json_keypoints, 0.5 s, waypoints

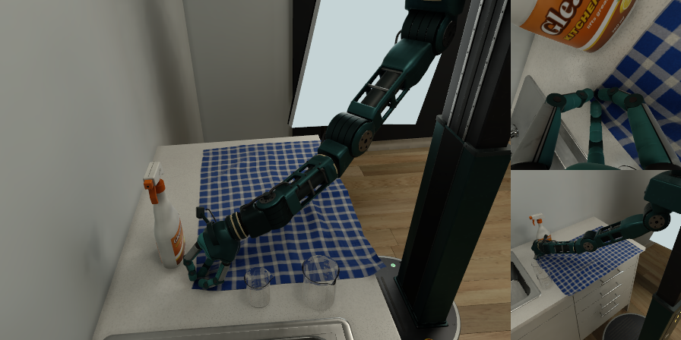R 684 361 18, 51 8 -85, -85 -12 -52, 10, tips 0 -13 152, 11 7 152, -12 7 152. Camera 548 929 688, -1 -83 -56, -100 5 -5
{"arm": {"points": [621.9, 351.9, 120.7, 696.4, 362.9, 26.1, 670.8, 359.2, 10.3], "thumb": [0.0, -13.3, 152.5], "index": [11.3, 6.5, 152.2], "middle": [-12.0, 7.0, 151.6]}}

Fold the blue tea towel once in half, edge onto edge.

{"arm": {"points": [618.4, 352.1, 115.1, 688.2, 362.2, 17.5, 671.2, 359.7, 7.2], "thumb": [0.0, -4.8, 152.8], "index": [5.0, 2.2, 152.4], "middle": [-5.2, 3.3, 152.1]}}
